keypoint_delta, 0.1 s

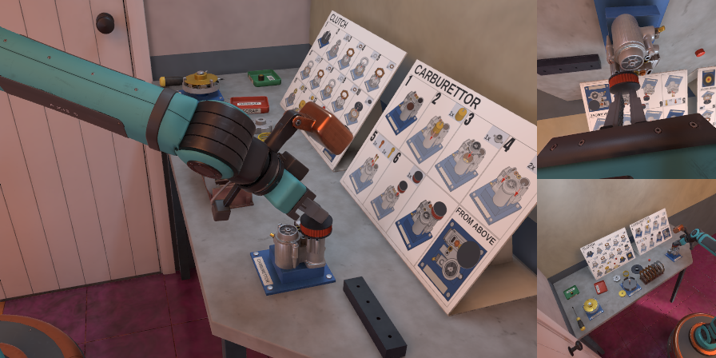R 73 451 680, 63 71 32, -46 0 89, 12. Camera 581, 0 50 87, 100 0 0

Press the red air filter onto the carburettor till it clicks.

R502515502496505498496505498
